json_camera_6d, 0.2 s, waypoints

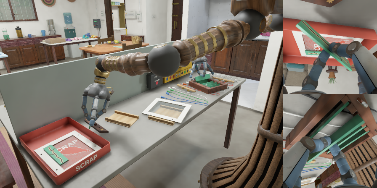R 525 -161 1630, 19 98 -2, 42 -10 -90, 1, tips 0 -10 180, 125 0 172, 0 11 180, -128 0 171. L -250 122 959, -22 97 4, 95 20 25, 2, tips 0 10 178, 125 0 172, 0 -11 179, -124 0 173. Base. Camera 1397, -3 -92 -39
{"right": {"position": [0.525, -0.161, 1.630], "rotation": [0.886, -0.164, 0.434, 0.423, -0.098, -0.901], "gripper": 0.001, "thumb": [0.000, -0.010, 0.180], "index": [0.125, 0.000, 0.172], "middle": [0.000, 0.011, 0.180], "ring": [-0.128, 0.000, 0.171]}, "left": {"position": [-0.250, 0.122, 0.959], "rotation": [-0.239, -0.095, 0.966, 0.946, 0.203, 0.254], "gripper": 0.002, "thumb": [0.000, 0.010, 0.178], "index": [0.125, 0.000, 0.172], "middle": [0.000, -0.011, 0.179], "ring": [-0.124, 0.000, 0.173]}, "base": [0.000, 0.000, 0.000]}

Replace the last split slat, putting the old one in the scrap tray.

{"right": {"position": [0.525, -0.161, 1.630], "rotation": [0.886, -0.163, 0.435, 0.424, -0.099, -0.900], "gripper": 0.000, "thumb": [0.000, -0.003, 0.177], "index": [0.125, 0.000, 0.172], "middle": [0.000, 0.001, 0.174], "ring": [-0.127, 0.000, 0.172]}, "left": {"position": [-0.294, 0.141, 0.922], "rotation": [-0.467, -0.156, 0.870, 0.846, 0.207, 0.491], "gripper": 0.000, "thumb": [0.000, 0.007, 0.177], "index": [0.125, 0.000, 0.172], "middle": [0.001, -0.005, 0.175], "ring": [-0.124, 0.000, 0.172]}, "base": [0.000, 0.000, 0.000]}
